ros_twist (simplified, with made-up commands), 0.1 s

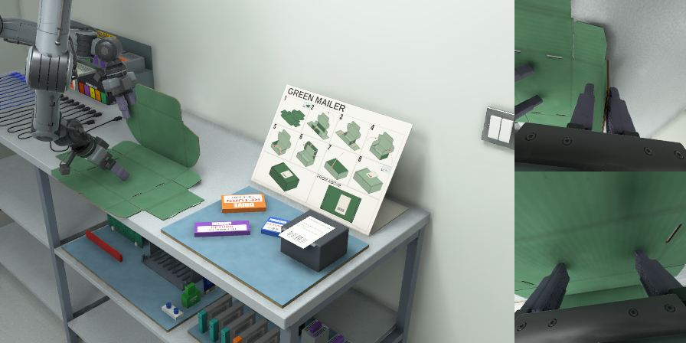R 155 -52 871, 61 10 -78, -17 99 0, 94. L 285 84 977, 11 -28 -95, 98 18 7, 21. Base. Camera -453 -1580 1701, 53 71 -47, 80 -60 1

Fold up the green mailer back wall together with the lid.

right_twist: {linear: {x: 0.000, y: 0.000, z: 0.000}, angular: {x: 0.00, y: 0.00, z: 0.00}}
right_gripper: {position: 0.094}
left_twist: {linear: {x: 0.037, y: -0.022, z: -0.078}, angular: {x: -0.02, y: 0.12, z: 0.02}}
left_gripper: {position: 0.020}
cmd_vel: {linear: {x: 0.000, y: 0.000}, angular: {z: 0.00}}
